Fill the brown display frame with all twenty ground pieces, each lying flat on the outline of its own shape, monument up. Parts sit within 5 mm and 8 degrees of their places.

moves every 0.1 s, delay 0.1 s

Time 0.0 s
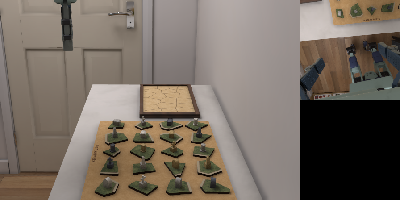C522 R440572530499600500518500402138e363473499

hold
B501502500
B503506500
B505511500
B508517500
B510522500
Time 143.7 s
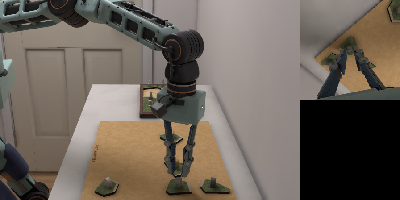C522 R515627455499600500407499538022e448543509

R501521499
R500513501
hold
hold
hold
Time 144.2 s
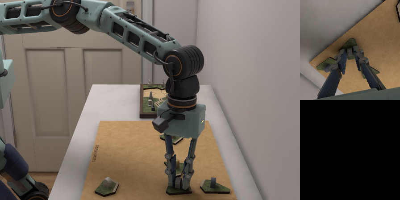C522 R515633454499600499407499537022e449545509

R500500500500500500487
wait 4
R500500500500500500497
R500500500500500500497
R500500500500500500497
hold
R500498500
R500489500
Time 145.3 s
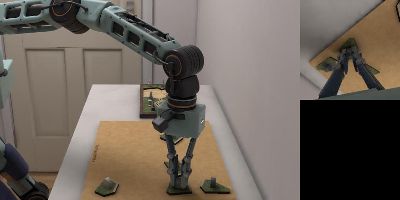C522 R515633454499600499407499537011e449545509

R500478501500499500500
R500467510500493500500
R500463523500487500500
R501473540500477500500
R502488554500469500500
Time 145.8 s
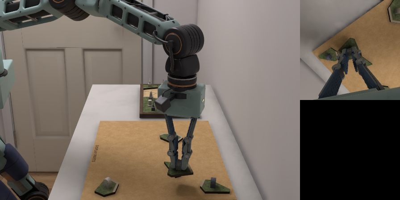C522 R515618461500600499403500524011e448530518

R502498564500463500500
R502500567500461501500e496473542
R502500568500460501500
R502500568500460501500
R501499568501459500500
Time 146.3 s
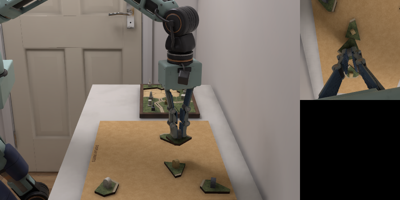C522 R516617495500600499410500455011e445515539

R501499568501460500500
R502499568500460501500
R502500567500461501500
R502500568501460500500
R502499567501460500500
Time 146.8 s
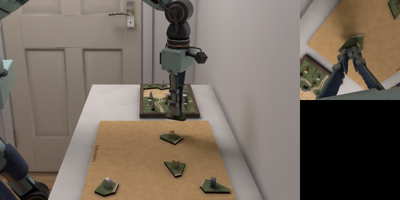C522 R517617532499600500465499406011e441508552

R501500568500460500500
R502501569500460500500
R502500567501461500500
R501499566501461500500
R501500567500461500500
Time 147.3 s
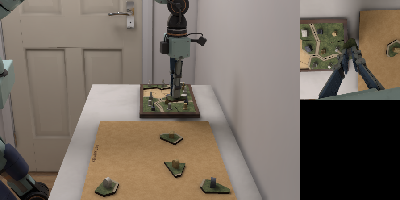C522 R518617569499600500539500408011e440509563

R501500569500460500500
R502500566500461500500
R502502564501462500500
R501514555501468500500
R501525540501477499500
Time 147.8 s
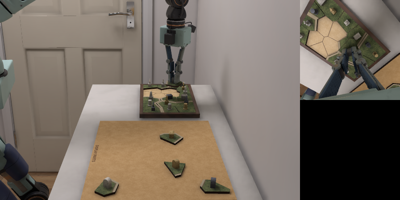C522 R519618604499600499590501457011e444521575

R501529523501486499500
R500526510
R500515502500499500500
R500504500
hold
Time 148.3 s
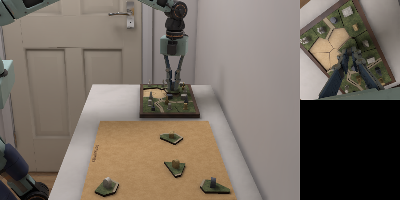C522 R520630613499600499597501474011e446528579

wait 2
R500500500
R500502500
R500505500
R500506500
R500505500
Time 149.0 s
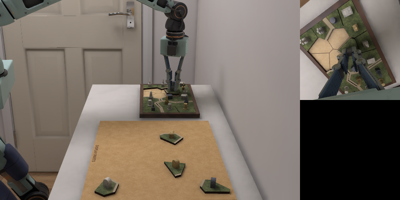C522 R520630613499600499597501474011e446528579

R501503499
R501503499
R501503499
R500503499
hold
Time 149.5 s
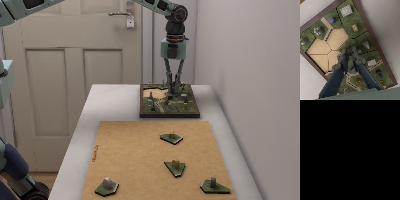C522 R520633613499600499597501474011e447530579

hold
R500501500500500500507
hold
hold
hold
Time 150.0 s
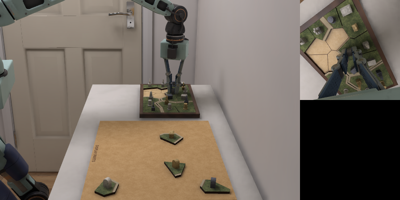C522 R520633613499600499597501474018e447530579

hold
R500499500
R500493500
R500483500
R500474496
R499470488500499500500
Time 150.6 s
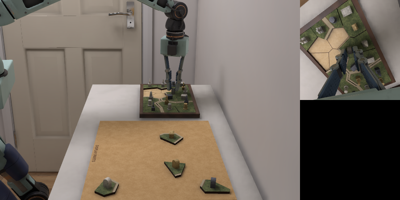C522 R520627612499600499597500474019e446526578

R498475474500498500500
R498487457500497500500e493475480
R497497443500497500500
R497500435500497500500
R496500432500496500500
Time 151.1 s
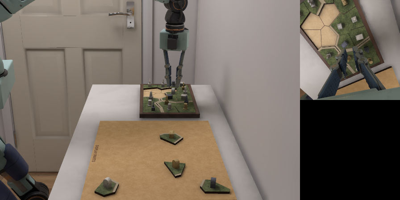C522 R518620588500600500598500479019e442513565

R496500432500496500500
R496500431500496500500
R496500432499496501500
R496500431499497501500
R496500432500497500500
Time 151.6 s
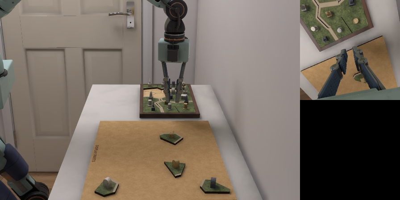C522 R516620551499600500599501486019e440507546

R496500433500496500500
R497501439499496500500
R497505451
R498510466499499500500
R499510483500499500500
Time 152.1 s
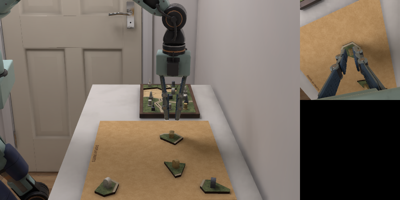C522 R513622522499600500600501491019e439508532

R500505494
R500501499
hold
hold
R500509500499500500508
R500518500
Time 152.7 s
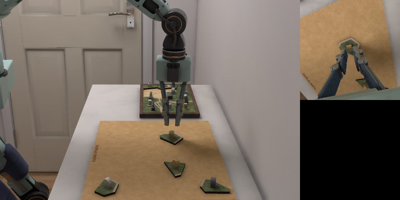C522 R513624520499600500600501492019e439508531

R500523500500500500500
R500520499
R500512500
hold
R500500500
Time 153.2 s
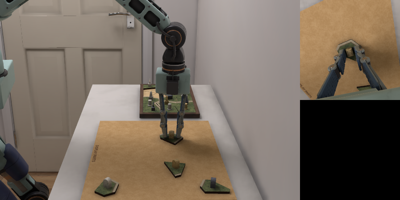C522 R514633520499600500600501492027e442513530

hold
hold
hold
R500500500500500500484
hold
hold
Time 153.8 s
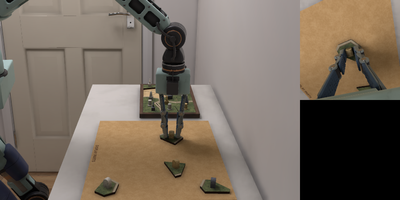C522 R513633520499600500600501492015e442513530

hold
hold
R500500500500500500495
R500500500500500500504
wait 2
R500489504500501500500
R499477510500504500500
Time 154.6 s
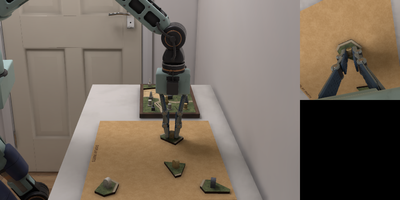C522 R514631520499600500600501491015e442512530

R497469524500510500500
R496470539500517500500
R495481555500524501500
R494494565500529501500
R494500569500530501500
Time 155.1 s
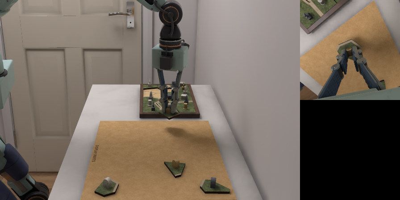C522 R512620539499600499593500463015e437504540

R493500570500531500500e496498546
R493500569500531500500
R494500569500531500500
R494500569500531500500
R493500567501530500500
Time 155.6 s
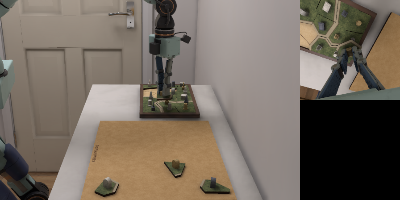C522 R508620580499600498553499415015e435504568

R493500567501530500500
R494502562500528500500
R495509546500521500500
R497515531501514500500
R499520515501507500500
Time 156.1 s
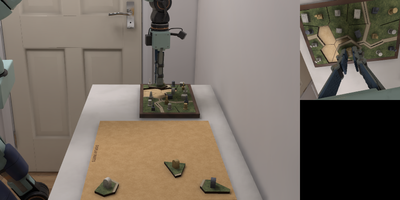C522 R506622608499600498514498401015e433510583

R500522505
R500515500
hold
R500500499
hold
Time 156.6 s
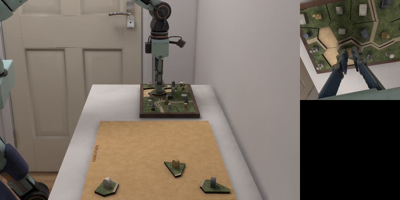C522 R506629610499600499510499400015e435515586

R500500500500501500500
hold
R500501500
R500504500
R500506500
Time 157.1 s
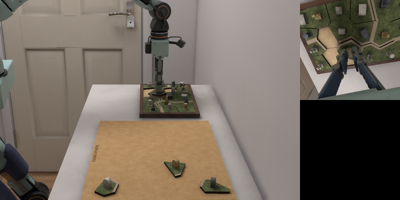C522 R506630610499600499509499400015e435515586

R500506500
R500504499
R500503498
R500502498
R500502499
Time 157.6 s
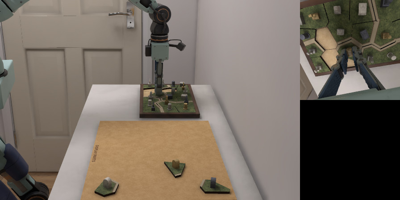C522 R506632609499600499509499400015e436516586

R500502500
hold
hold
R500501500500500500510
R500501500500500500507
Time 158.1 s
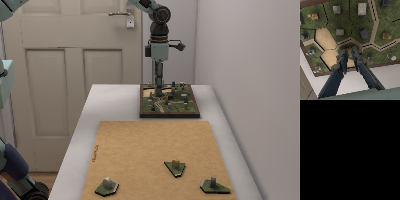C522 R506633609500600499509499400015e436516586

hold
hold
hold
hold
R500494500
R500485500
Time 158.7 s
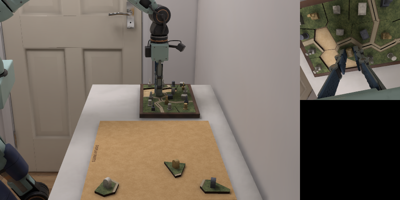C522 R506633609499600499509499400022e436516586

R499476495
R497470486500502500500
R495474472500504500500
R492486456500505500500
R489497444500506501500
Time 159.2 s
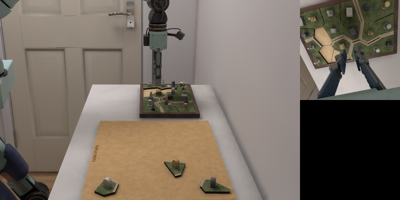C522 R503620598500600499504499400022e430505580

R488500439500507501500
R487500437499508500500
R487500437499508500500e494486478
R487500435500507500500e495488477
R487500435500507501500e497490475
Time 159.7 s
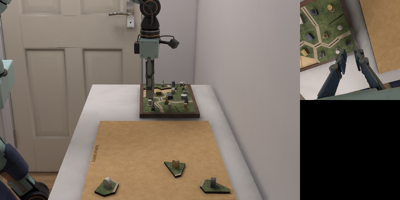C522 R496620564500600500490500400022e427496566

R487500435499508501500
R487500437499508500500
R488500438500508500500
R487500435500508500500
R487500434499507500500
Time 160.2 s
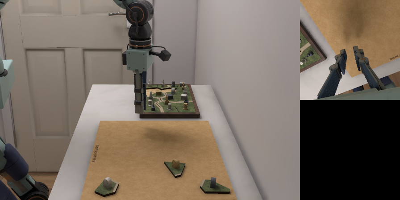C522 R489620533500600500477500403022e426493554

R487500436499507500500
R487500436499508500500
R487500435500508500500
R487500436500507500500
R486500437499507501500
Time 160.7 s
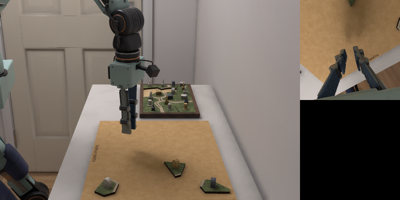C522 R482620498500600500464500407022e427493538

R487500436499508500500
R487500435500508500500
R487501439500507500500
R488502444499507500500
R491505456499505500500
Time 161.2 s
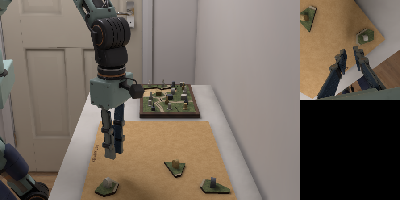C522 R474620462499600500450500413022e429501518

R494509469499504500500
R497509485
R499504495
hold
hold
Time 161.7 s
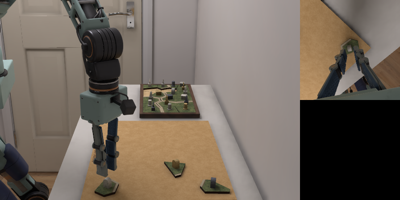C522 R472623453499600500447499415022e430505513

R501509501
R501519501e507509499
R500523501e508511497
R500520501e506509497
R500513500500500499500e503506497
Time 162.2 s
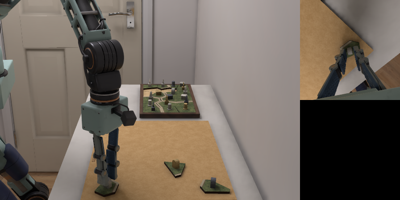C522 R472631454499600500447499415022e432508512

hold
hold
hold
R500500500500500500487
hold
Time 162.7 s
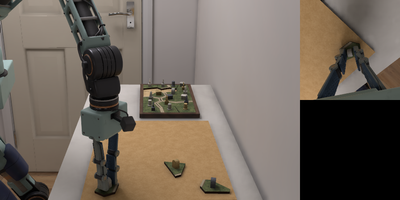C522 R472633454500600500447499415022e433510511

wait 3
R500500500500500500497
R500500500500500500497
R500500500500500500497
hold
R500498501
R501490503500499500500
R502480507500497500500
